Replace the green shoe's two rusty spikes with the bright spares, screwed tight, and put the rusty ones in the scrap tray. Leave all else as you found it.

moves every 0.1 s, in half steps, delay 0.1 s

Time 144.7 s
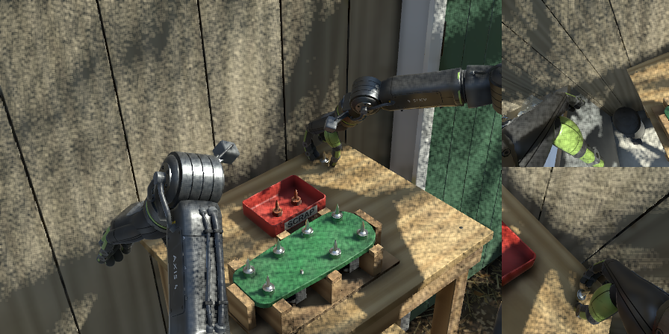C536 R529726568500600500426500568037t515520624i524572625m506573625r490540566l479540559e615662523 L456665423500600499584500446096t515512623i521394624m504394625r487393622l472396602e481662347

R498502496t500506500i500493500m500493500
R498502494t500511500i500488500m500488500
Rt500511500i500488500m500488500
R498502498t500510500i500494500m500495500
R498502498500498500500t501500500i500496500
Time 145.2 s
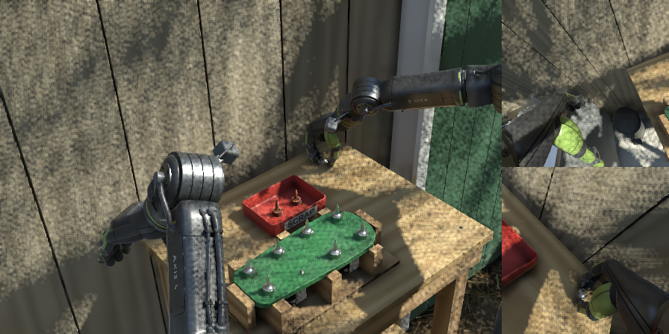C536 R529726567500600500426500568018t515529624i524562626m506563625r490540566l479540559e616662523 L456665423500600499584500446096t515512623i521394624m504394625r487393622l472396602e481662347

Rt501507498i499496499m500496498r500500499l500500499
R498502500t502516494i498491496m499490495r500500497l500500497
R498498500500498500500t502520493i498491496m499490495
R498480498500496500500t501515495i499493497m500493497r500500497
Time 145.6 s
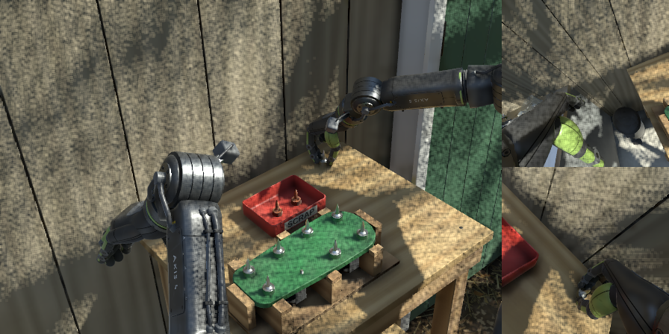C536 R529726567500600500426500567015t515530624i524560626m506561625r490540565l479540559e616662523 L456665423500600499584500446096t515512623i521394624m504394625r487393622l472396602e481662347

R496460492500494500500t501516495i498491497m500491497r500500497l501501498
R489448462500492500500l501501498
R482444430500490500500r500500497l501501498
R480450412500488498500r500500497l500500498
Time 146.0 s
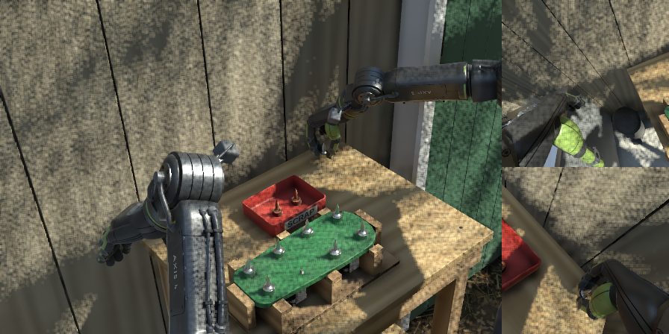C536 R529720565500600500424500564013t515532624i524560625m506561625r490540561l479540556e618659523 L456665423500600499584500446096t515512623i521394624m504394625r487393622l472396602e481662347

R478460403500488498500t502518494i499490497m500490496l500500498
R478468399498488498500t502521492i499489496m500489495r500501498l500500498
R478470399498488500500t502523491i498488496m500488495l500501498e502476496
R476472397500488500500r499501499e494476496
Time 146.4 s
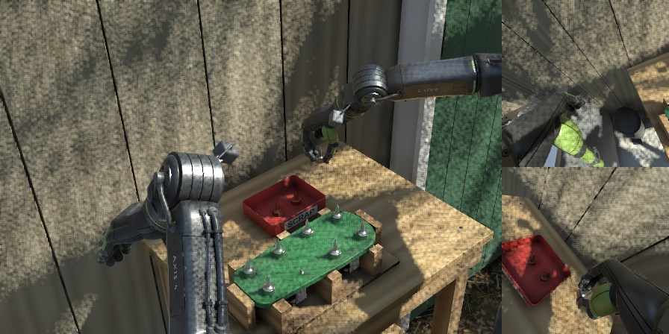C536 R525708543500600500418500557013t515532624i524559625m506560625r491540558l479541553e620655523 L456665423500600499584500446096t515512623i521394624m504394625r487393622l472396602e481662347

R476474397500488498500r499501499
R476474397498488500500m499487494
R478476397498488500500
R478480397500488498500r500501499l500500499
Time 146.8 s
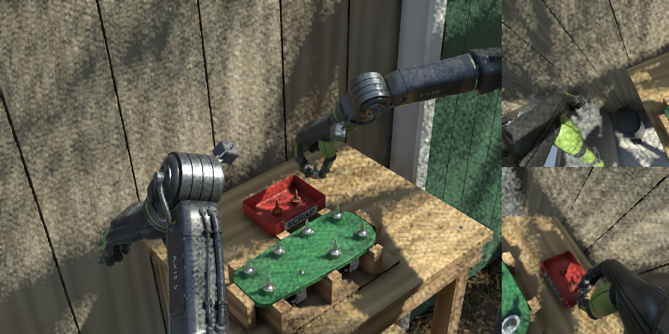C536 R520702520500600500413500549013t515532624i524560625m506561625r490541557l478542552e616651522 L456665423500600499584500446096t515512623i521394624m504394625r487393622l472396602e481662347

R476480397500488498500
R474480395498488500500e458470487
R476484395498488500500e456470485
R478486397500488500500e452472481
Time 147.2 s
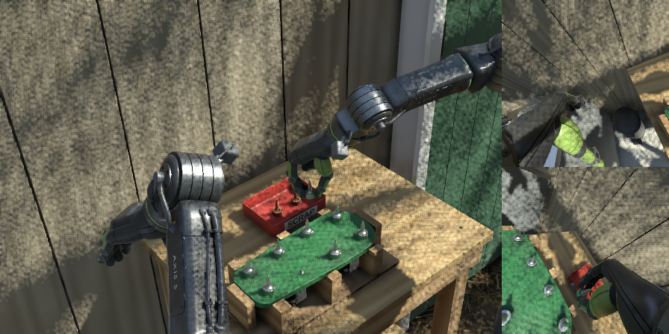C536 R516696497500600500409500541013t515532624i524560625m506561625r490542556l478542551e607645520 L456665423500600499584500446096t515512623i521394624m504394625r487393622l472396602e481662347

R476488395500488500500e447474477
R474492395500490500500e441476473
R476500397500490500500e441478471
R482518416498488500500
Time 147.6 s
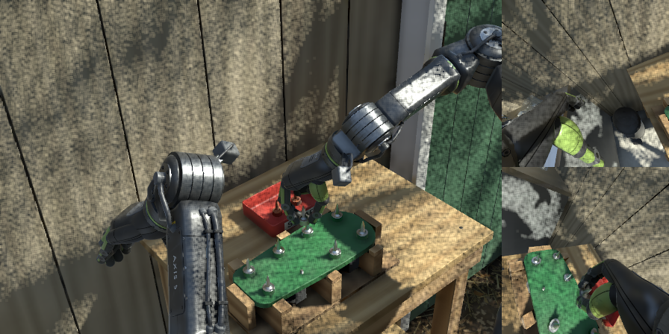C536 R512694477500600500406500533013t515532624i524560625m506561625r490542556l478542551e593639514 L456665423500600499584500446096t515512623i521394624m504394625r487393622l472396602e481662347

R485534438498490500500
R491540466498494500500
R494532490500496500500
R498520500
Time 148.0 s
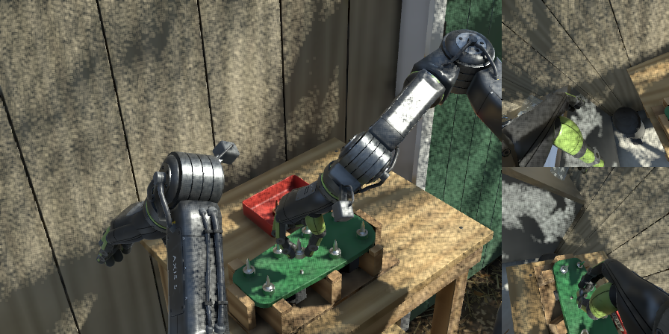C536 R508699460500600500403500526013t515532624i524560625m506561625r490542556l478542551e583639510 L456665423500600499584500446096t515512623i521394624m504394625r487393622l472396602e481662347

hold
hold
hold
R498504500
R500508498
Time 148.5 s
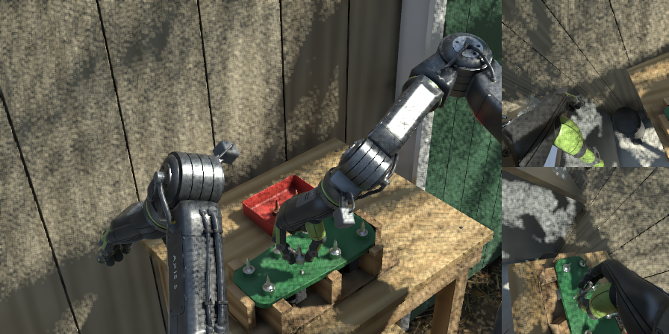C536 R509701460500600500403500525013t515532624i524560625m506561625r490542556l478542551e583641510 L456665423500600499584500446096t515512623i521394624m504394625r487393622l472396602e481662347

R500512498
R500514498
R500514498
R502514498
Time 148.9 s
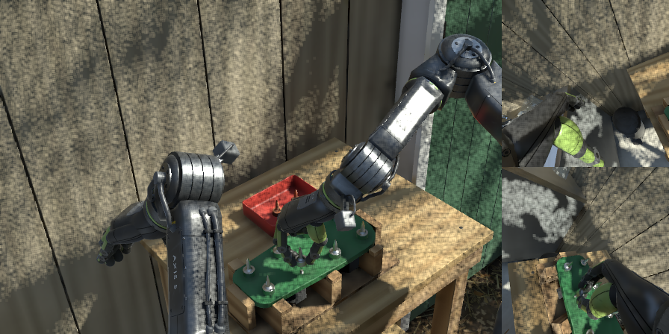C536 R509703459500600500403500525013t515532624i524560625m506561625r490542556l478542551e582641510 L456665423500600499584500446096t515512623i521394624m504394625r487393622l472396602e481662347

R502514498
R498512500
R496512500t501521492r500501500
R496514500
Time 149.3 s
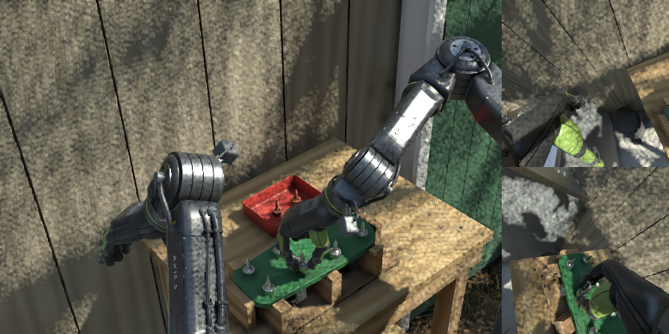C536 R510705459500600500403500525013t515532624i524560625m506561625r490542556l478542551e582643510 L456665423500600499584500446096t515512623i521394624m504394625r487393622l472396602e481662347

R498514498
R498514498
R498514500
R498502500
